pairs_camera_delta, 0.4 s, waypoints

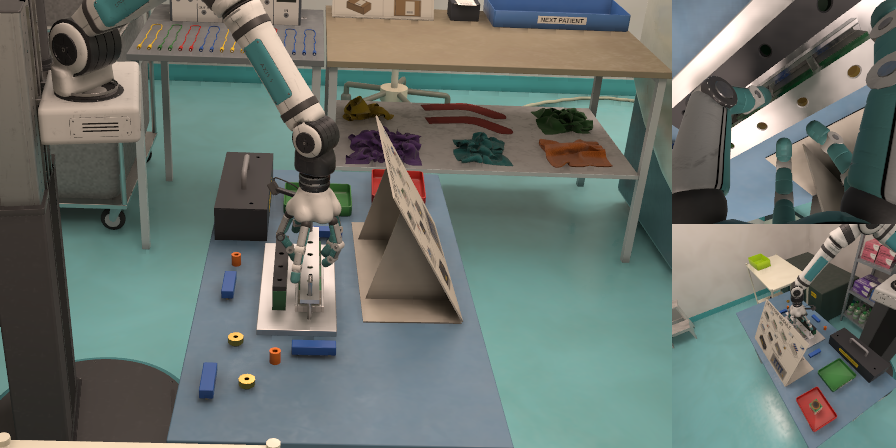R -47 61 1873, -4 89 45, 100 2 4, 50, tips 0 -33 146, 101 -33 138, 19 26 146, -19 27 146, -101 -33 139. Base. Camera 1802, 4 -89 -45

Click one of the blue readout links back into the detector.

position x=-50 y=-18 z=-15 rotation rx=+0.0 ry=+0.4 rz=+0.2 grip=-1 thumb thumb_x=+0 thumb_y=+1 thumb_z=+0 index index_x=+11 index_y=-4 index_z=-8 middle middle_x=+0 middle_y=+0 middle_z=+1 ring ring_x=+0 ring_y=+0 ring_z=+0 little little_x=-12 little_y=-4 little_z=-9 | base forward=+0 left=+0 turn_left=+0.0
